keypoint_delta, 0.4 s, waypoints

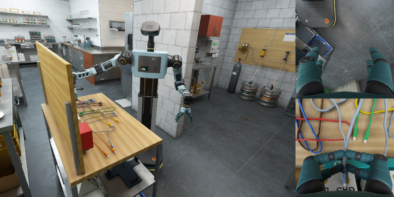R -598 591 1231, -2 100 -1, 59 0 -81, 0, tips 19 -7 108, 19 7 108, -19 9 109, -19 -9 110. L 356 706 1220, 0 100 0, 100 0 -6, 112, tips 19 66 131, 19 -66 131, -19 -66 131, -19 66 131. Base. Camera 1540, 2 39 92, 100 -5 0

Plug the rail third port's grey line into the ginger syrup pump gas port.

R497503497501501501501501501t500514487i500480479m500479478r500522476 L496500497501499501501500501t500500500r500500500 B500500501
